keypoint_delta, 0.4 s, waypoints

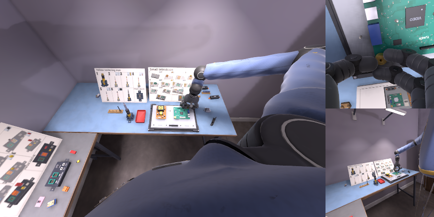R 214 758 554, -1 100 10, -97 -4 25, 0, tips 0 -15 157, 15 15 160, -15 -1 154. Base. Head -22 54. Camera 1578, 0 81 58, 100 0 0

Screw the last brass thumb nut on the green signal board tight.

R495500502505500493509500504t500512493i500486493m500499499 B500500500 E503500
